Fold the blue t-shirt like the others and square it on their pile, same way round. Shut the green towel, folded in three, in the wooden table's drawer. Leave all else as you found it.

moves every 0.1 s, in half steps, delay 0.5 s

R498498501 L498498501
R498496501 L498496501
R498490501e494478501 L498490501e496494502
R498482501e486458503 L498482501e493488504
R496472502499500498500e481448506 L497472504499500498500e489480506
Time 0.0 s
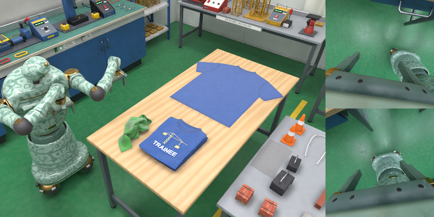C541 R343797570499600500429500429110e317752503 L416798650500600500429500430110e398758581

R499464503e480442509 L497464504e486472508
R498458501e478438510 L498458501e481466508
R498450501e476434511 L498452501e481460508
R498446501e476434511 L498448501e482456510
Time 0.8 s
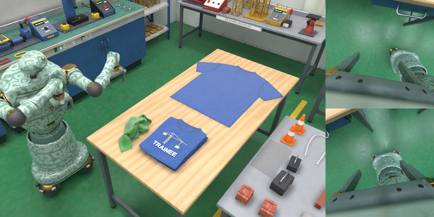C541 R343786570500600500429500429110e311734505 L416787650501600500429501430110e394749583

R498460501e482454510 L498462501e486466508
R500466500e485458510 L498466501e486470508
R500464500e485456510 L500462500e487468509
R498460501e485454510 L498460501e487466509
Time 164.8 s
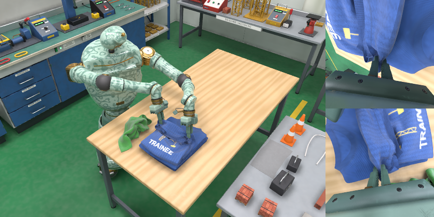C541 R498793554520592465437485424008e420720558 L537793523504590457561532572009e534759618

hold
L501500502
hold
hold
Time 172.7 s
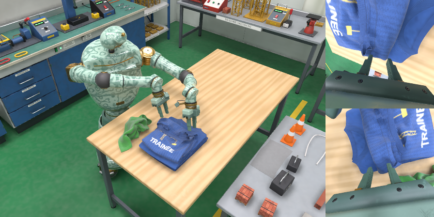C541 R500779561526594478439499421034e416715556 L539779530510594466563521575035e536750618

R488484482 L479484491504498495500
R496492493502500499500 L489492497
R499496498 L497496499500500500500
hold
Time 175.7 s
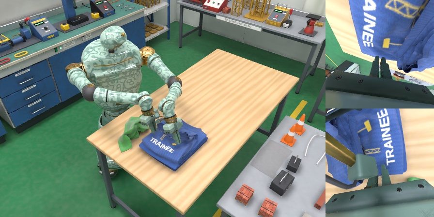C541 R488790530525596487441504419005e402727541 L521789505530586460562514577006e517752598

R522502531503498494500 L523504533508498502500
R524500537503498494500 L524502535508500502500
R524500537503500494500 L526502536507500501500
R524500537503500494500 L524500535509498500500
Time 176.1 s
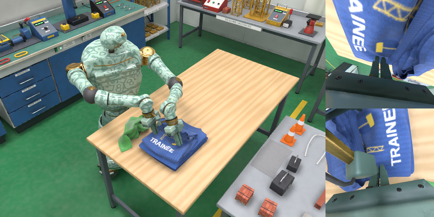C541 R490793533527596488441506419005e403730542 L523792508531588463562511578006e519754600

R524500535503498494500 L523500533509498500500
R522498531502498492500e511496508 L523500533507498501500
R522498531502500492500 L522502531507500501500e521494518
R523498533503500494500 L523500533507500501500
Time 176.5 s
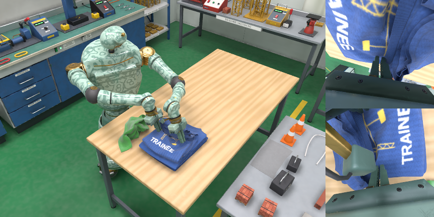C541 R495793540531595490442511419005e406731544 L529793515530590468561507579006e523755604

R522498531503498494500 L522498531507498501500
R522498531503498494500 L522498531507498501500
R522500531502500492500 L522500531507498501500
R522500531502500492500 L523500533507500501500
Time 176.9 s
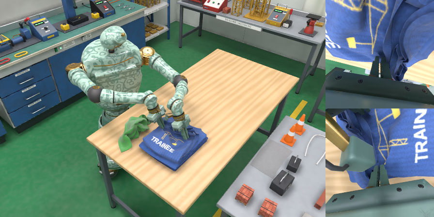C541 R501793548536593493443516419005e409731545 L534793523530592474560502580006e527754608

R523498533503498494500 L523500533509500500500
R523498533503498494500 L522500531509498500500
R522498531503500494500 L520500532507498501500
R523498533502500492500 L520498532506500499500
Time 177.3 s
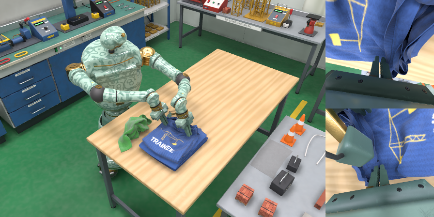C541 R505793554541591495444520419005e411732547 L538793529530593479560499580006e531754612

R523498533502498492500 L524500535504500500500
R524500535505498493500 L524500535504498500500
R524500537505498493500 L526502536504498500500
R526502540505500493500 L527502538504500500500
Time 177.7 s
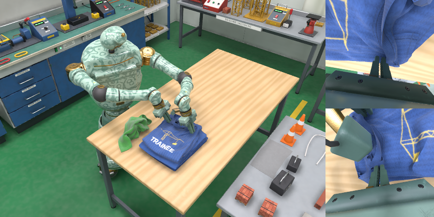C541 R510793560545589498446525420005e414733550 L543794535530594484559494581006e534753616

R526502540502500492500 L528502539504500500500
R528500539502498492500 L526500540504498500497
R526502540503498494500 L526500540504498500500
R524502537505500493500 L525502539504500500507
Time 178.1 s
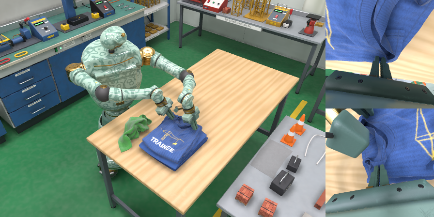C541 R516793569550587501449531420005e417735553 L549794544531594488558491581006e538753621

R524502535504500491500e514504517 L524502535505500502500
R523500531502498492500 L521500530505500502500
R519500526503498494500 L519500526504498500500
R515500524505498493500 L514500522504498500500
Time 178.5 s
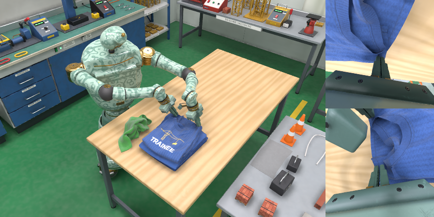C541 R521794576554584503451535420005e422737557 L555795551531595491558489581000e541753628

R511498517505500493500 L510500518504500500500
R506494511502500495500 L506494511504500498500
R504488507501500497500 L504490507
R502478504 L503478505
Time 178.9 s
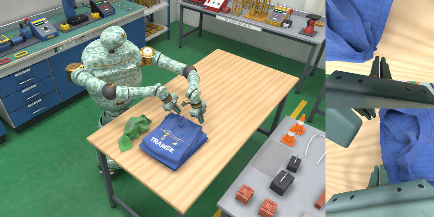C541 R527794583559581507453540421005e425739561 L560795558530595495557486581005e543753633

R502470504 L500470504
R500460504 L500460504
R500454504 L501454502
R499456503 L501456502
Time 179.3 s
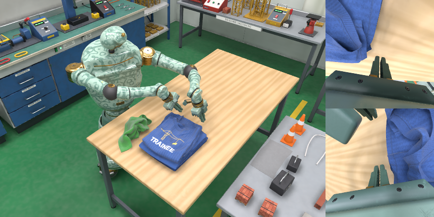C541 R528793585561579508455543422005e425739562 L561794560531595497557484580005e544752634

R499460503 L501460502
R500470500 L499470503
R500480500 L498480501
hold
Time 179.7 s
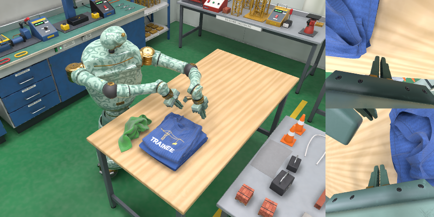C541 R529785586561579508455543422005e425735562 L562786561531595497557484580005e545748634

hold
hold
hold
R488500491499500503500 L490500490499500503500
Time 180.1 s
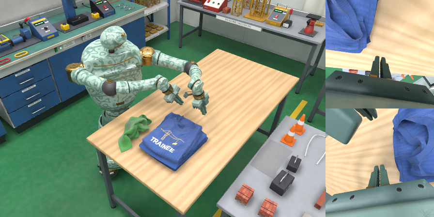C541 R529779586561579508455543422005e425732562 L562780561531595497557484580005e545745633

R473504476497500506500e482488480 L479504477497500504500
R456508456494502510500e471482468 L464508458496502505500
R442512443493502513500e465484460 L454510445494502506500
R436512437492502515500 L449512439493502508500
R437512439492502515500 L450512441493500508500
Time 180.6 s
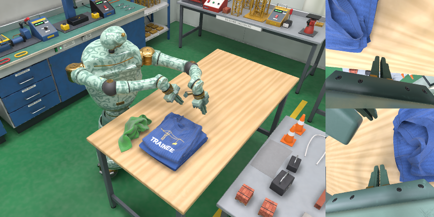C541 R528779585561579508455542422005e425732561 L561780560530595497557485581005e544745633

R451510452493502513500 L459510454494500506500
R466508466496502509500 L471504468
R482506483498500505500 L484504484
R492508493 L494508494498500501500
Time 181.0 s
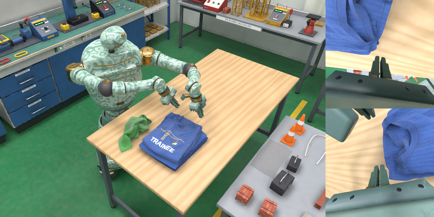C541 R518781576555584504451536421005e417728553 L554782551527596493558489580005e541746624

R496514497 L497514499
R497520499 L497518499
R497524499 L496522497
R497526499 L496526497
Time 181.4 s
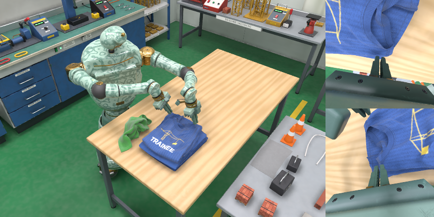C541 R509784566548588500447529420005e412728549 L546784542523597491559494581005e537747618

R499524498 L497524499
R499522498 L498522501
R498522501 L498520501
R499520503 L501518502
